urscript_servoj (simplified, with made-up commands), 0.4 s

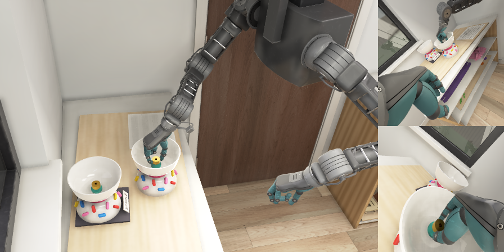R joints 38 5 -55 82 4 -78 54, 580 36 131, 0 0 -100, 100 0 0, 16, tips 15 24 125, 16 66 126, 7 44 70, -10 43 61. L joints -46 45 46 124 85 -72 -43, 320 448 212, 0 0 -100, -77 64 0, 30, tips 15 -25 124, 23 -69 126, 6 -69 125, -10 -40 66. Torso joints 458. Base. Camera 1007 1047 1183, -38 -68 -63, -89 45 4
right: servoj([0.6645, 0.0880, -0.9565, 1.4298, 0.0667, -1.3674, 0.9483])
right: rq_move(211)
right: set_thumb([0.015, 0.024, 0.125])
right: set_index([0.016, 0.066, 0.126])
right: set_middle([0.007, 0.044, 0.070])
right: set_ring([-0.010, 0.043, 0.061])
left: servoj([-0.7946, 0.7831, 0.7984, 2.1708, 1.4823, -1.2517, -0.7545])
left: rq_move(176)
left: set_thumb([0.015, -0.025, 0.124])
left: set_index([0.023, -0.069, 0.126])
left: set_middle([0.006, -0.069, 0.125])
left: set_ring([-0.010, -0.040, 0.066])
set_torso([0.458])
set_base([0.000, 0.000, 0.0000])

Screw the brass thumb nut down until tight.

right: servoj([0.6649, 0.0874, -0.9563, 1.4293, 0.0670, -1.3687, 0.9484])
right: rq_move(225)
right: set_thumb([-0.001, 0.028, 0.125])
right: set_index([0.031, 0.062, 0.126])
right: set_middle([0.007, 0.044, 0.069])
left: set_index([0.023, -0.070, 0.125])
left: set_middle([0.006, -0.070, 0.125])
left: set_ring([-0.010, -0.040, 0.065])
set_base([0.000, 0.000, -0.0001])
